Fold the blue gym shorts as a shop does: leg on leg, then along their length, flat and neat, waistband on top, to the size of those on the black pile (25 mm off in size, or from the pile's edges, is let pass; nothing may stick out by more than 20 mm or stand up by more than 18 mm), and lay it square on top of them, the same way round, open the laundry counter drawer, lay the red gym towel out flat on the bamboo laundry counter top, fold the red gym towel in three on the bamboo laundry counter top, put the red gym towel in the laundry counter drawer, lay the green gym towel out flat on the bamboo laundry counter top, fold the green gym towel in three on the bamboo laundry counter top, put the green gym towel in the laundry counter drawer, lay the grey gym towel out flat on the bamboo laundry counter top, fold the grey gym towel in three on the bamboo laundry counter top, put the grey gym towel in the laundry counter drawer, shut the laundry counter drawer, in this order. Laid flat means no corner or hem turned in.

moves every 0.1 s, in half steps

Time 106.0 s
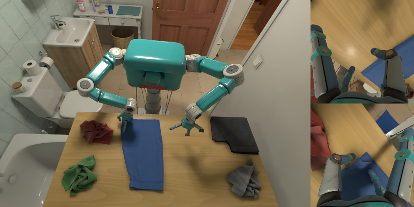C555 R451752386469595498595531505045t500470623i596500609m500529623r404500608e400677401 L556719355500600500506500400056t500535623i596500608m500465623r404500609e610638396

R458498506
R458498504e469484518
R458498504e468486520
R458498504
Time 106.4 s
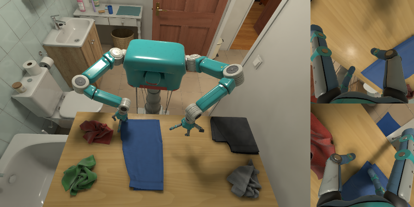C555 R442753387469595498595531505045t500470623i596500609m500529623r404500608e393675405 L556719355500600500506500400056t500535623i596500608m500465623r404500609e610638396

R457498502
R469490499
R485480496
R495468487
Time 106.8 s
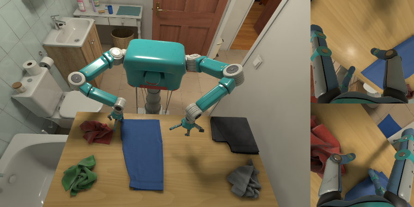C555 R435751386469595498595531505045t500470623i596500609m500529623r404500608e388673409 L556719355500600500506500400056t500535623i596500608m500465623r404500609e610638396

R495458481
R497460480
R502466481
R503470479
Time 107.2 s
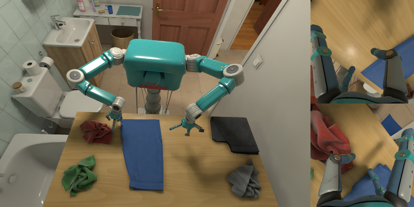C555 R435743382469595498595531505045t500470623i596500609m500529623r404500608e388668410 L556719355500600500506500400056t500535623i596500608m500465623r404500609e610638396

R505472478
R507474478
R509476479
R511478477
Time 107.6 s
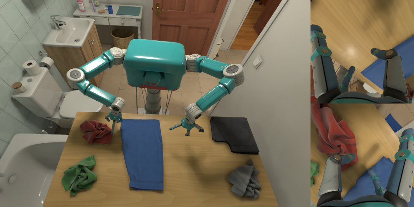C555 R436738376469595498595531505045t500470623i596500609m500529623r404500608e390666408 L556719355500600500506500400056t500535623i596500608m500465623r404500609e610638396

R511480477
R513480476
R515482476
R515484476
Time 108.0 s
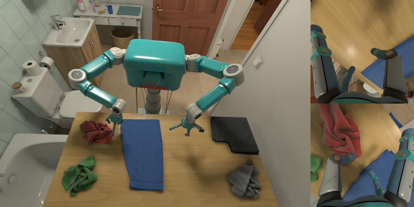C555 R439734371469595498595531505045t500470623i596500609m500529623r404500608e393665406 L556719355500600500506500400056t500535623i596500608m500465623r404500609e610638396

R515484478
R515486478
R517488477
R518490479
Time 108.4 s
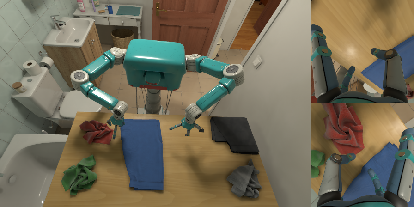C555 R443732365469595498595531505045t500470623i596500609m500529623r404500608e398664403 L556719355500600500506500400056t500535623i596500608m500465623r404500609e610638396

R514490482
R508494490
R503496497
hold
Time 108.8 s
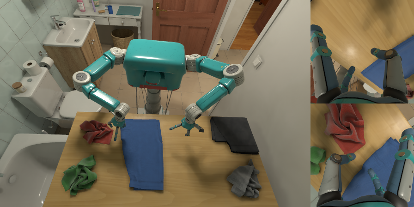C555 R445731362469595498595531505045t500470623i596500609m500529623r404500608e401665401 L556719355500600500506500400056t500535623i596500608m500465623r404500609e610638396

hold
R503498495501492498500t500499500m500502500 L491500498t500496500m500504500
R506498490503484495500 L480502495t500495499m500508498
R509498485502480493500 L476502494500500502500t500482494i498500502m500526490r503500503
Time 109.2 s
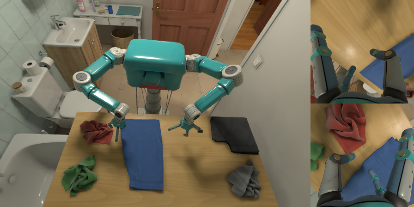C555 R446731361471596497595529513047t500470623i596500609m500530623r404500608e401665401 L553720354500600500506500400048t500531622i596500608m500470622r404500609e608638395

R511498485502480493500e502498500 L474504494t500496499i499500500m500507498r499500500
R511498485504478493500e502498500 L473506492499502502500t500503502m500495502
R511498485504476493500e505502497 L471506491i501500499
R510500483504474491500 L471506491500502502500i502500498
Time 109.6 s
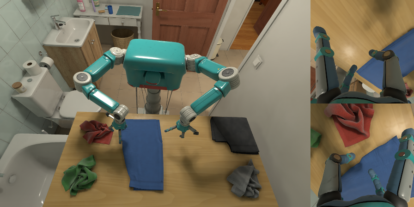C555 R448731357478597496593523530048t500469623i596500609m500531623r404500608e402665401 L547721352498600500505500400046t500530623i593500611m500471623r405500610e603639392

R510502483504474491500 L469510491t500501500i502500498
R512502483504474491500 L469512491499500502500i503500497
R512502483504472491500 L469510491499500504500i502500498
R512502483504470491500 L469512491i502500498
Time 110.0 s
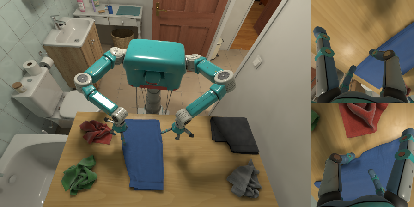C555 R451732353486599495585515550048t500469623i596500609m500531623r404500608e402667400 L540725349496600500504500400048t500530623i593500612m500469623r405500610e598642389

R513504485506470490500 L467514492500502502500
R511504485506470490500 L469514491i502500498
R511504485504470491500 L469514491499502502500i502500498
R511506487504470491500 L469516493499502504500i502500498
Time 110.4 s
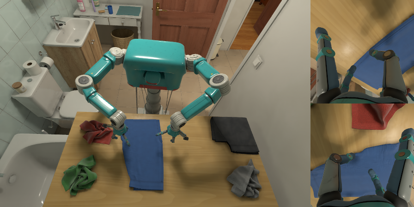C555 R454734349494600497573507569048t500469623i596500609m500531623r404500608e403669399 L533728347495600500503500400048t500530623i591500613m500469623r405500610e592646386

R511506487506470490500 L470518495
R511506487504468491500 L471518493500500502500
R512508489502468491500 L473516492
R511510493501470494500 L474518494499502502500i504500497
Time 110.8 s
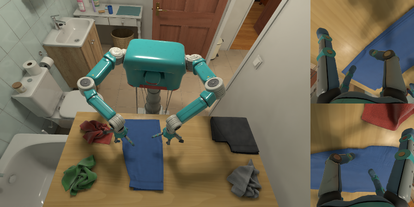C555 R457736346501600499554500584048t500469623i596500609m500531623r404500608e405673399 L527733345493600501502501400048t500530623i590500614m500469623r405500610e586650383

R511510493499470494500 L474520496
R510512491499468494500 L476520495
R510514491499470496500 L476520495500500502500i503500497
R511516493497472497500e509508496 L478522495i503500497
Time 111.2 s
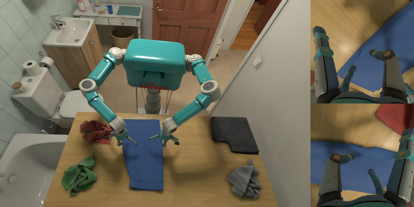C555 R459740344505600499534499594048t500469623i596500609m500531623r404500608e407676398 L521738344492600501502501400048t500530623i593500611m500469623r405500610e582654382

R509516496497472495500 L481522496499500502500i503500497
R507518496499472494500 L481522496i502500498
R507518496499474496500 L481520496500502502500
R507518496497476497500 L483522498
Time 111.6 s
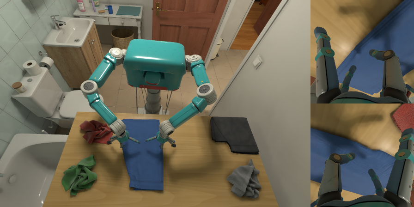C555 R461744343508600499513500599048t500469623i596500609m500531623r404500608e409679397 L517744343490600501501501400048t500530623i592500612m500469623r405500610e577659381

R506516499497478497500 L487520499i502500498
R506514501500480498500 L487518499498500500500i502500498
R506512499500482498500 L487514499i502500498
R504506499 L496508499
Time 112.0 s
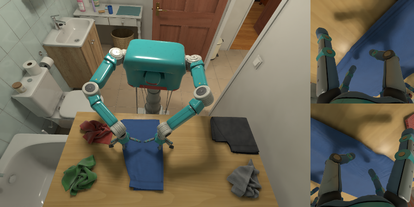C555 R462748342510599500499500600048t500469623i596500609m500531623r404500608e410681397 L515748342490600500501500400048t500530623i590500613m500469623r405500610e574663380

hold
hold
hold
hold
R500504502 L499504502500500502500
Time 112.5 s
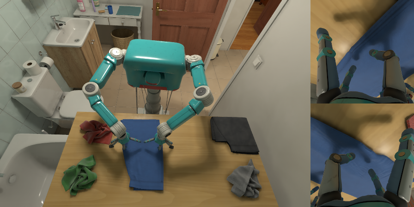C555 R462748342510599500499500600048t500469623i596500609m500531623r404500608e410682397 L515748342490599500501500400048t500530623i590500614m500469623r405500610e574663380

R499512502 L499510502
R499516504 L500516502
R500518502 L500516502
R500516502 L500516502
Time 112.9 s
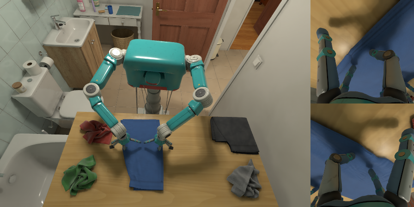C555 R462752342510599500499500600048t500469623i596500609m500531623r404500608e411684397 L514752342489599500501501400048t500530623i590500614m500469623r405500610e574666380

R500514502 L500512502
L500506502
hold
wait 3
R499500502 L499498502
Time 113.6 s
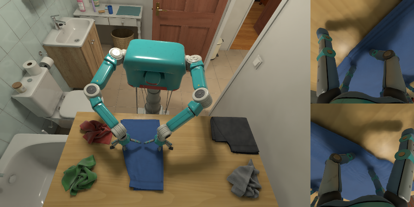C555 R462754342510599500499500600048t500469623i596500609m500531623r404500608e411685397 L515754342489599500501501400048t500530623i590500614m500469623r405500610e573667380

R500502502 L499502502
R500504502 L500504502
R500504502 L500504502
R500504502 L500502502
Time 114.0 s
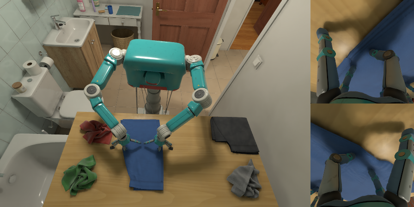C555 R462755342510599500499500600048t500470623i596500609m500531623r404500608e411686397 L514755342489599500501501400048t500530623i590500614m500469623r405500610e573668380

R500506502 L499504502
Rm500500501
L500502500
Rt500504499i499500501m500495499r501500501 L500502500
Rt500509497i495500504m500487496r504500503
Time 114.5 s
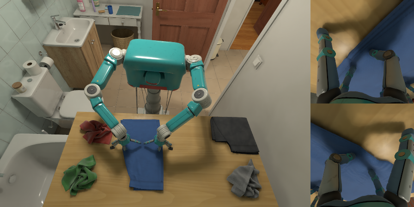C555 R462755342510599500499500600047t500470623i596500609m500530623r404500609e411686397 L514755342489599500501500400047t500530623i590500614m500469623r405500610e573669380

Rt500513496m500482494r505500504 Lt500501501
R500504502t500509497i495500504m500487496r505500504
Rt500504500i495500504m500495500r505500504
Ri495500504m500502502r505500504
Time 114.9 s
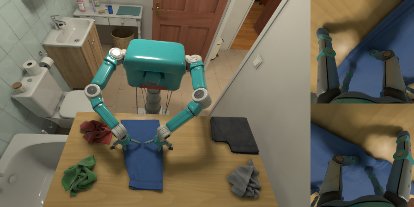C555 R462756342510599500499500600024t500480620i591500613m500517618r409500613e411686397 L514755342489599500501500400047t500530623i590500614m500469623r405500610e573668380

Rt500505499i494500504m500496499r506500504 Lt500495500i506500495m500504500
R499504502t500513495i494500504m500484493r506500504
Rt500517492i495500503m500478488r506500504 L500504502t500495500m500504500
Rt500515493i494500503m500481489r506500503 Lt500495500m500505500
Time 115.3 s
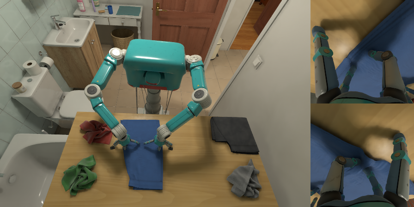C555 R462756342510599499499501600004t500489617i586500616m500507615r416500617e411686397 L514755342489599500501500400042t500527623i595500610m500471623r405500610e573668380

R500502502t500511495m500487493r506500503 Lt500495500
R500504502500500498500t500510496i494500503r505500503 Lt500494500m500505500
Rt500511495m500488494r505500502 Lt500494500m500505500
Rt500514493m500485492r504500502 Lt500494499m500505500
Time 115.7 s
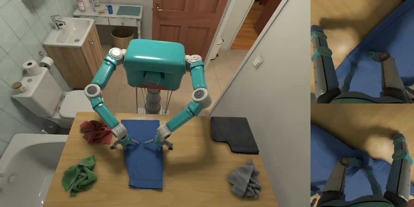C555 R462756342510599499499501600000t500491619i585500616m500504615r422500621e411686397 L514755342489599500501500400035t500522624i596500609m500474623r405500610e573668380

Rt500515492m500484491 Lt500493499m500505500
Rt500516491m500483490 Lm500506500
Rt500517491i495500503m500482489 L500504502t500494500m500506500
Rt500517490i495500503m500481488 Lt500495500m500506500
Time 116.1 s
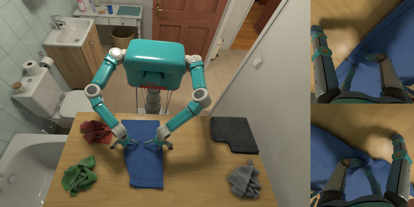C555 R462756342510599499499501600000t500492620i583500617m500504617r424500622e411686397 L514755343489599500501500400026t500517623i596500609m500478624r405500610e573668380

Rt500517489m500480487 Lt500494500m500506500
R502506501t500517488i495500503 Lt500494499m500507499
Ri495500503m500479485 Lt500493499m500507499
R502506501i494500503 Lt500493499m500507499
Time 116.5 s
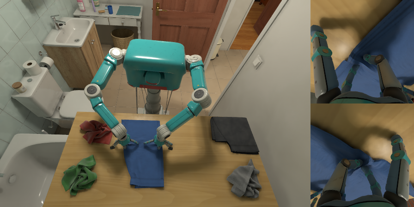C555 R462756342510599499499501600000t500492621i582500618m500505618r425500622e411686397 L514755342489599500501500400017t500512624i596500609m500482624r405500610e573668380

R500504502 Lt500499499m500507499
Lm500507499
Lt500494497m500507497
Lt500485493i498500501m500518490r501500501
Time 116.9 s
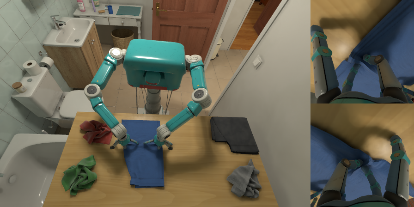C555 R462756342510599499499501600000t500492621i581500619m500505618r425500622e411686397 L514755343489599500501500400012t500511623i596500609m500486624r405500610e573668380

Lt500478487i496500504m500527481r503500503
Lt500478485i494500505m500528479r506500505
L502504501i494500505r507500505
Li494500504r506500505
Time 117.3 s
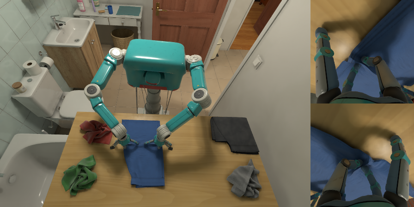C555 R462756342510599499499501600000t500492621i581500619m500505618r425500622e411686397 L514756342489599500501500400004t500506622i590500614m500488622r410500614e573669380

L501504504r505500503
L501506504i497500502r506500504
hold
Li501500499r505500503
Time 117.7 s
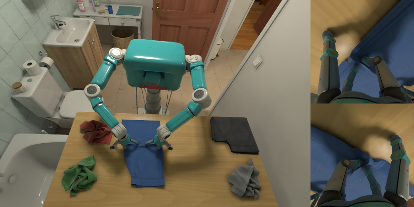C555 R462756342510599499499501600000t500492621i581500619m500505618r425500622e411686397 L514756342489599500501500400004t500506622i584500618m500488622r416500618e573669380

L502504501
hold
Lr502500501
Li502500499r502500501
L500506502
Lr502500501
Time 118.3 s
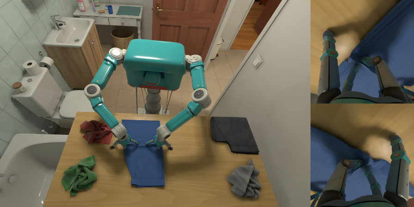C555 R462756342510599499499501600000t500492621i581500619m500505618r425500622e411686397 L514756342489599500501500400004t500506622i584500618m500488622r420500620e572669380

hold
L503504503
Lr502500501
L502506501
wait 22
R502500501 L503500503
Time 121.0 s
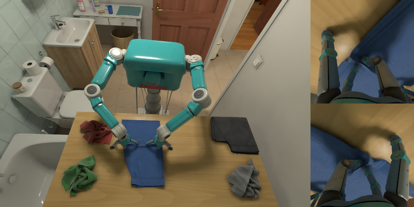C555 R462756342510599499499501600000t500492621i581500619m500504618r425500622e411686397 L514756342489599500501500400004t500506622i585500618m500488622r422500621e573669380

R502494501 L503494503
R502486501 L502488501
R500480502500500500500i496500502 L500480502
R500478502 L500476502500500498500
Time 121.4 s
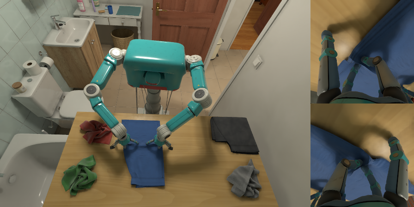C555 R462753342510599499499501600000t500492621i577500621m500504619r425500622e411685397 L514754342489599500501501400004t500506622i585500618m500488622r422500621e573667380

R500478502 L500476502
R500476502 L500476502
R500476502500500502500 L500476502
R500476502t500512493i499500501m500486491r501500500 L500478502500500498500
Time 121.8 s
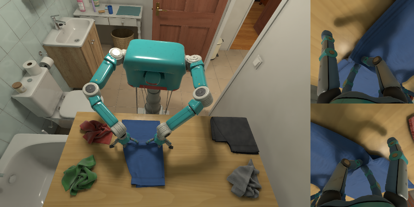C555 R462749342510600500499500600000t500492621i576500622m500504619r425500622e410683397 L514749342490600500501500400004t500506622i585500618m500488622r422500621e574664380

R500478502t500506497m500494497 L500480502
R498482500 L500480502
R498486500t500507496 L500482502
R500490502r499500500
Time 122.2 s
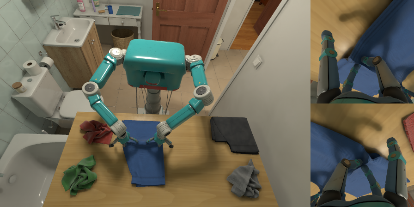C555 R462746342509600500499500600000t500491622i575500622m500504619r426500622e410681397 L514746342491600500501500400004t500506622i585500618m500488622r422500621e574662380

Rt500508496
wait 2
Rm500493496
hold
R500504502i500500499 L500504502
R500512502 L502512501
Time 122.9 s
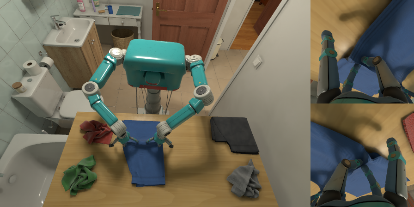C555 R462746342509600500499500600000t500492622i575500622m500505619r425500622e410681397 L514746342491600500501500400004t500506622i585500618m500488622r422500621e574662380

R499518502 L502518501
R499522502 L500520502
R499522502500500502500i501500500 L500522502
R500520502 L500520500
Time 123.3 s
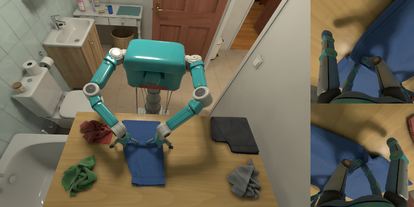C555 R462751342509600500499500600000t500492622i575500622m500505619r425500622e411684397 L514751343491600500501500400004t500506622i585500618m500488622r422500621e573665380

R500518502 L500518500500500498500
R500516502 L500514502
L500508502
R500500502
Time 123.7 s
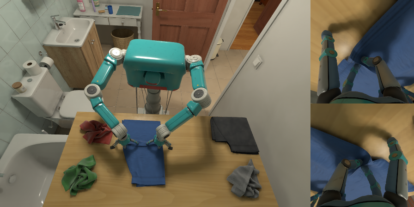C555 R462754342509600500499500600000t500492622i575500622m500505619r425500622e412686397 L514754342492600500500500400004t500506621i585500618m500488622r422500621e572668380

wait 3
Lt500482487m500527480
Rt500496500i505500497m500505501r495500497 Lt500495495i503500498m500514490r496500497
Rt500475503i514500492m500528505r488500494 Lt500522503i507500495m500486501r487500492
Rt500461501i515500491m500543504r484500491 Lt500537502m500465501r487500492
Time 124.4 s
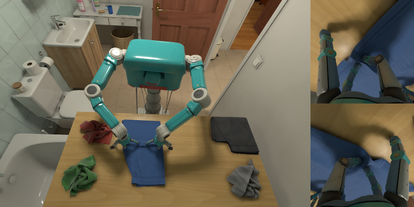C555 R462754342508600500499500600024t500480624i583500618m500516622r417500618e412686397 L514755342492600500501500400016t500515623i588500615m500486621r416500617e572668380

Rt500464501i516500490m500540503r486500491 Lt500543501i509500492m500459501r489500493
Rt500474498i511500492m500528500 Lt500529499m500469500r491500493
Rt500484497m500518498r496500496 Lt500513499m500486499
Rt500489498m500513498r496500497 Lr495500496
